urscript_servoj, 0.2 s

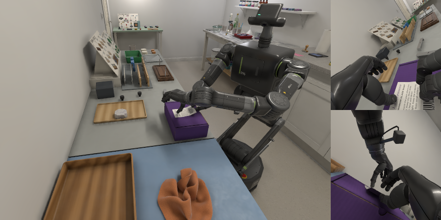R joints 54 -2 -76 94 -54 -105 73, 537 30 108, 80 -34 -50, 46 -19 86, 13, tips 15 31 124, 23 60 125, 6 59 125, -10 40 59, -22 41 53. L joints 82 18 -66 57 117 -55 -56, 633 -26 117, 10 -44 -89, -19 87 -45, 69, tips 15 -5 124, 21 -89 125, 4 -89 125, -13 -89 122, -27 -91 109. Torso joints 232. Base. Camera 1078 614 590, -44 -71 -54, -85 52 1
servoj([0.9394, -0.0321, -1.3267, 1.6460, -0.9363, -1.8397, 1.2694]) # right
rq_move(221) # right
set_thumb([0.015, 0.031, 0.124]) # right
set_index([0.023, 0.060, 0.125]) # right
set_middle([0.006, 0.059, 0.125]) # right
set_ring([-0.010, 0.040, 0.059]) # right
set_little([-0.022, 0.041, 0.053]) # right
servoj([1.4387, 0.3147, -1.1477, 0.9949, 2.0375, -0.9613, -0.9719]) # left
rq_move(72) # left
set_thumb([0.015, -0.005, 0.124]) # left
set_index([0.021, -0.089, 0.125]) # left
set_middle([0.004, -0.089, 0.125]) # left
set_ring([-0.013, -0.089, 0.122]) # left
set_little([-0.027, -0.091, 0.109]) # left
set_torso([0.232])
set_base([0.000, 0.000, 0.0000])

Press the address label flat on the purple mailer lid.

servoj([0.9606, -0.0325, -1.3152, 1.6646, -0.8636, -1.8650, 1.2539]) # right
rq_move(210) # right
set_thumb([0.016, 0.029, 0.124]) # right
set_index([0.023, 0.061, 0.125]) # right
set_middle([0.006, 0.060, 0.125]) # right
set_ring([-0.010, 0.040, 0.064]) # right
set_little([-0.022, 0.039, 0.057]) # right
servoj([1.4297, 0.3921, -1.1666, 1.1274, 2.0351, -0.9285, -0.9125]) # left
rq_move(71) # left
set_thumb([0.015, -0.004, 0.124]) # left
set_middle([0.004, -0.088, 0.125]) # left
set_base([0.000, 0.000, 0.0004])
